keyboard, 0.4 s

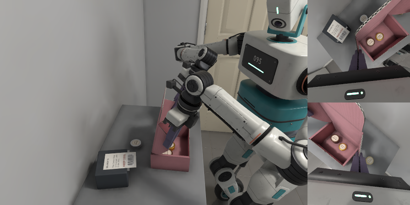R 82 518 813, -51 85 -13, -40 -10 91, 2. L 43 509 570, -30 95 12, 63 10 77, 2. Base. Camera 661, -1 52 86, 100 1 0

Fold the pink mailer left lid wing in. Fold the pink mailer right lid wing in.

R> d11 f9 s18 k3 e16 j6 x2 L> d14 f9 w12 i5 q16 j5 x2
